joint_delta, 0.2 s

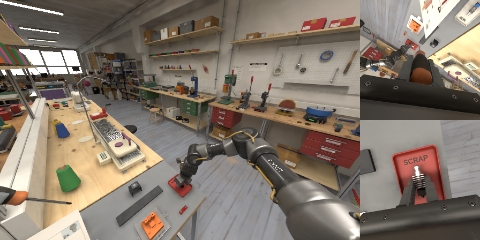R joints 87 31 -117 89 -45 -13 -57, 616 -222 20, 32 13 -94, 40 -92 0, 21. L joints 131 63 -91 123 -69 37 123, 429 262 432, 20 -55 -81, 75 62 -24, 31. Torso joints 844. Base. Camera 136 -33 675, 85 -33 -40, -36 -93 0

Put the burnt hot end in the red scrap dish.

R499500500499501499499517 L500500500500500500500469 B500500500
